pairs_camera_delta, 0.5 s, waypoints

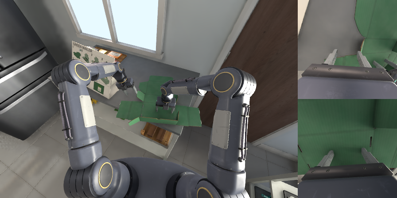R 105 79 817, 0 61 79, 99 9 -7, 90. L -126 -44 867, 33 61 73, 94 -12 -32, 63. Base. Head 8 52. Camera 706, 0 -62 -79

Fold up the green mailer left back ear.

R: position x=+0 y=+6 z=+8 rotation rx=-0.1 ry=-0.2 rz=+0.0 grip=+1 | L: position x=+75 y=+10 z=-2 rotation rx=+0.6 ry=-5.3 rz=+4.7 grip=+1 | base forward=+0 left=+0 turn_left=-0.1 | head pan=-0.1 tilt=-0.1
